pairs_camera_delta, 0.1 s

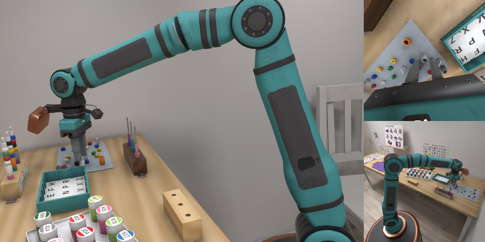R -314 103 975, 6 96 26, -15 26 -95, 26. Base. Camera 379, -6 -97 -25

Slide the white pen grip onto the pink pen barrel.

position x=+0 y=+3 z=+1 | base forward=+0 left=+0 turn_left=+0.0
